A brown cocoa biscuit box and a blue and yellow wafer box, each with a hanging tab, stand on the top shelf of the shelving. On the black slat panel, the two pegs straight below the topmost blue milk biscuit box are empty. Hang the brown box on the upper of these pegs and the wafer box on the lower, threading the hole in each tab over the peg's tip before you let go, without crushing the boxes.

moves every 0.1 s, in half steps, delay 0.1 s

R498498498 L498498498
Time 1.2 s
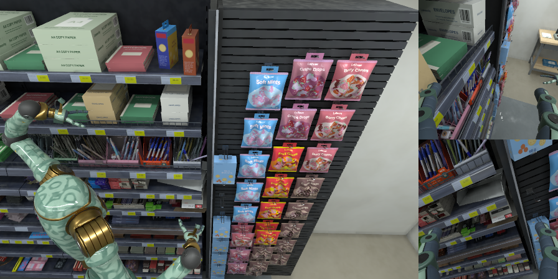C538 R487716388495532595594534494083t500451596i500549597e440734325 L385628445589538526527503404083t500550596i500451597e304655448

R498496498 L498496498
R500490498e501484490 L498490498e500490500
R500478498e500470484 L498478496e498480500
R498470498e501460486 L498470496e498470500
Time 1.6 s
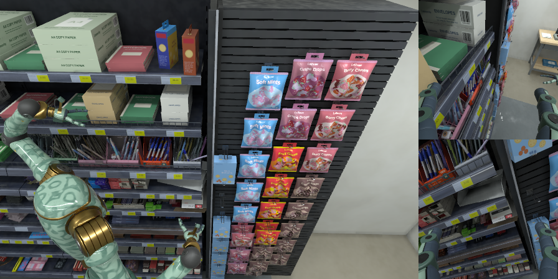C538 R487714388495532595594534494083t500451596i500549597e440733324 L384627445589539526527503404083t500550596i500451597e303654448

R498460498e501454488 L500462498e498462498
R498452498e503450488 L500452498e500454496
R498446498e507448487 L498444498e499448492
R500452498e505452489 L498452498e497454494
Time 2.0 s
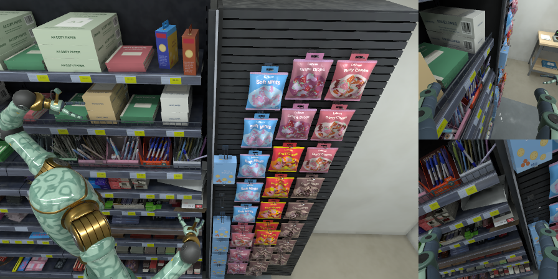C538 R487705388495532595594534494083t500451596i500549597e441723321 L385617445589539526527503404083t500550596i500451597e303645447

R500458498e501456494 L498460498e498460498
R498460498e499456494 L498460498e500460500
R498458498e499456494 L498458498e500458500
R498458498e502456496 L498456498e500458498
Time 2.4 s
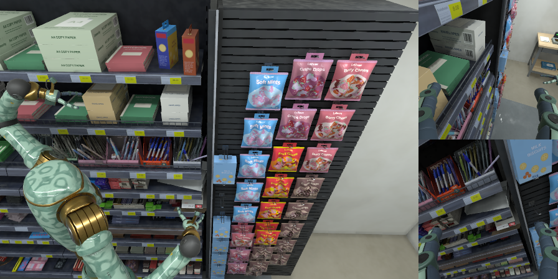C538 R487695388495532595594534494083t500450596i500549597e442712319 L384607445588539526527503404083t500550596i500451597e303635447

R500460498e500458496 L498460498e500460500
R500460498e502456496 L498460496e500460500
R498460500e500456496 L498460498e500460500
R498458500e500456496 L498460498e500460500
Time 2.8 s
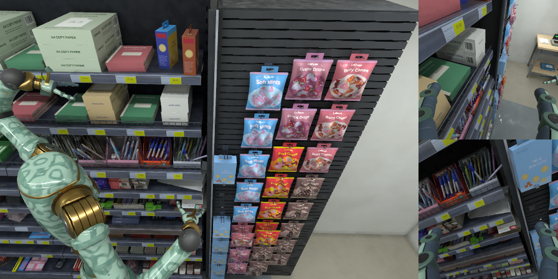C538 R487686388495532595594534494083t500450596i500549597e442703318 L384598445588539526527503404083t500550596i500451597e303626446

R498458498e502456496 L498458498e500458500
R498458498e502456496 L500458498e500458498
R498458498e502456496 L500458498e500458498
R500460498e500458496 L498460498e500460500
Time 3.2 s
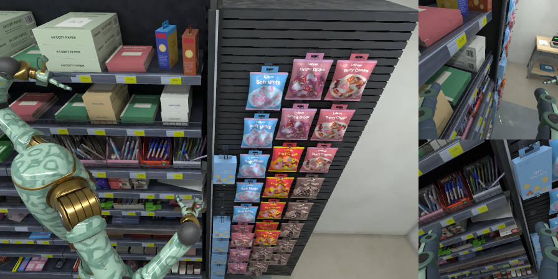C538 R487677388495532595594534494083t500450596i500549597e442693317 L385589445588539526527503404083t500550596i500451597e303617446

R500458498e500456496 L498458498e500460500
R498458498e500456496 L498458498e500460500
R498460498e500456496 L498460498e500460500
R498458498e501456494 L498458498e500460500
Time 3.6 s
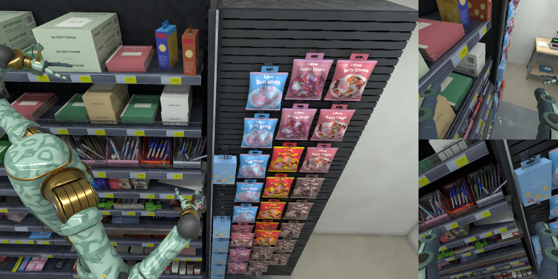C538 R487669388495532595594534494083t500450596i500549597e442683316 L385581445589539526527503404083t500550596i500451597e303608446

R498460498e501456494 L498460498e500460500
R498468498e498460496 L498468498e500466504
R500476498e496466498 L498478498e501476508
R498486500e498480496 L498488498e500488504
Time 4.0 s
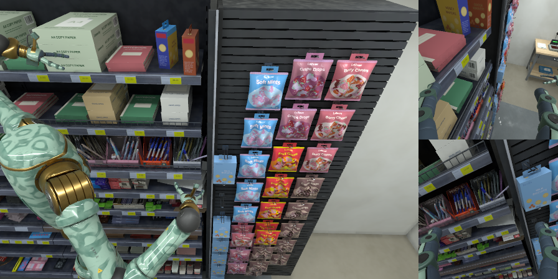C538 R487660388495532595594534494083t500450596i500549597e442673315 L385572445588539526527503404083t500550596i500451597e303600446

R498496500e500492496
hold
hold
R497470512502498500500
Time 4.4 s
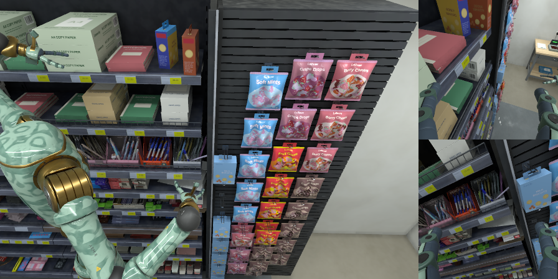C538 R487660388495532595594534494083t500450596i500549597e442671314 L385572445589539526527503404083t500550596i500451597e303598447

R495442531504496498500
R494426543506496497500
R495414551508496497500
R493406555508494497500
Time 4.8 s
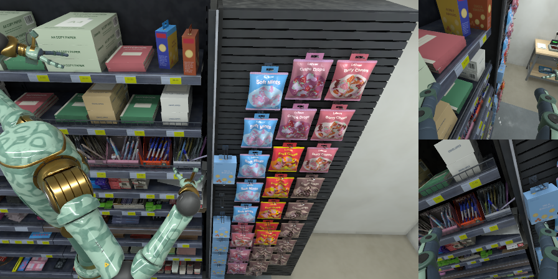C538 R486647396493529595594533497083t500450596i500549597e449668317 L385572444589539526527503404083t500550596i500451597e303598447

R493404555510494495500
R493402555511494493500
R491402555511496491500
R491404557511496491500e556456563
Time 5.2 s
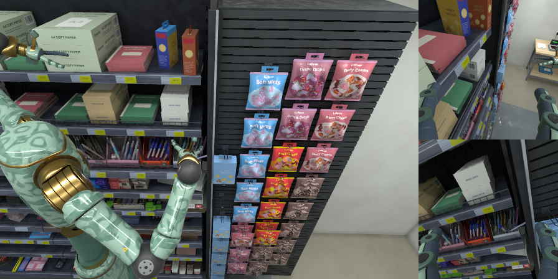C538 R485626409489522597596529504083t500450596i500549597e464659324 L385572445588539526527503404083t500550596i500451597e303598447

R491404557511494491500e551458575
R492402559509494491500e546452580
R492404559507496491500e540442585
R492404561505496491500e532436587
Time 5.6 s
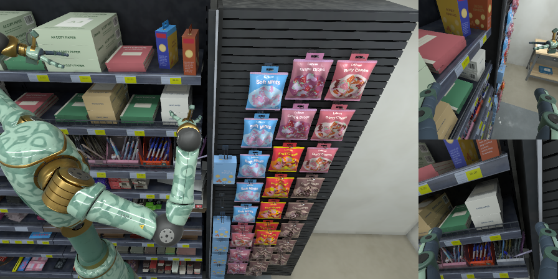C538 R484605422487516598597522510083t500450596i500549597e475648340 L385572445588539526527503404083t500550596i500451597e303598447

R492404563503496494500e523430590
R494404563503500494500
R496408565503502492500
R498410566505506489500
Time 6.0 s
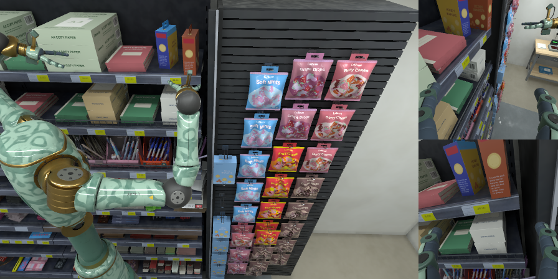C538 R483584437486515598598517511083t500450596i500549597e480633359 L385572445588539526527503404083t500550596i500451597e303598447

R498412566507510485500
R500420568506514483500
R505432570508516483500
R504454564507514487500
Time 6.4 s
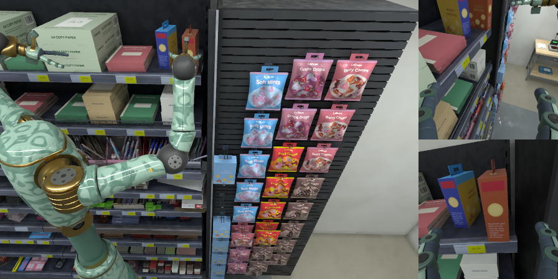C538 R483566453496512599600505504083t500450596i500549597e477615375 L384572445589539526527503404083t500550596i500451597e303598447

R503474552505510491500
R501488528
R500496504
hold
